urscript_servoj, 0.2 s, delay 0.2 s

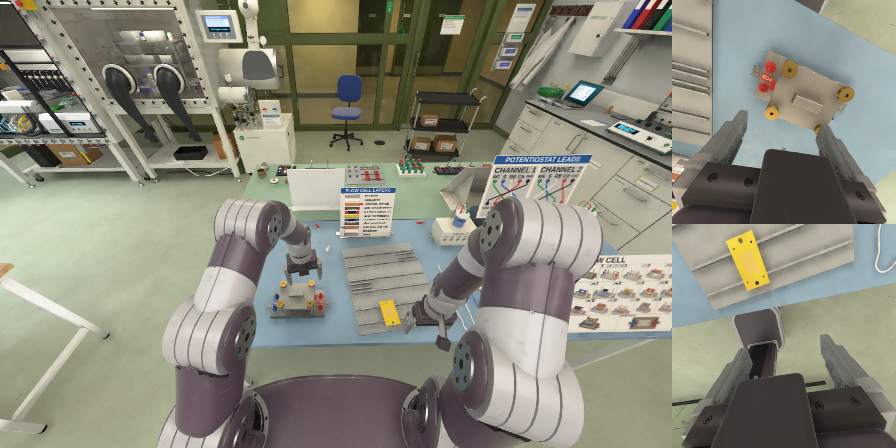R joints 18 9 28 131 1 11 -19, 288 -263 186, 1 0 -100, 0 -100 0, 94. L joints -12 36 18 93 0 33 -156, 475 105 170, 1 0 -100, -22 98 0, 94. Torso joints 832. Base. Camera 25 -2 862, 72 -1 -69, -1 -100 0
servoj([0.3139, 0.1524, 0.4961, 2.2867, 0.0103, 0.1991, -0.3240]) # right
rq_move(0) # right
servoj([-0.2010, 0.6247, 0.3125, 1.6169, -0.0059, 0.5780, -2.7174]) # left
rq_move(0) # left
set_torso([0.832])
set_base([0.000, 0.000, 0.0000])

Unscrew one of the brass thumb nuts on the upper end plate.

servoj([0.3141, 0.1496, 0.4957, 2.2891, 0.0102, 0.1996, -0.3240]) # right
servoj([-0.2153, 0.7769, 0.3113, 1.4901, 0.0093, 0.5584, -2.7987]) # left
rq_move(147) # left
set_base([0.000, 0.000, 0.0003])
